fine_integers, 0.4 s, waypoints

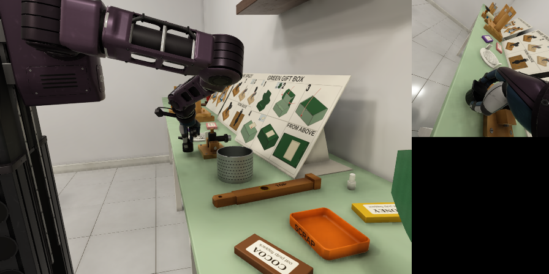R 365 155 40, -1 0 -100, 44 90 0, 29, tips 13 19 104, 20 61 105, 5 61 105, -8 36 47, -18 35 43. Base. Camera 170 -701 296, 28 92 -26, 95 -30 -4
36478,15467,4022,-7158,-30523,-45,2875,1254,1938,10408,2023,6069,10517,473,6075,10486,-816,3577,4719,-1827,3514,4264,0,0,0

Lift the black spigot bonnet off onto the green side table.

36560,15411,2561,-7139,-30540,-52,1410,1353,3337,10108,1923,5370,10417,473,5275,10286,-828,3524,4766,-1800,3516,4256,3,6,2
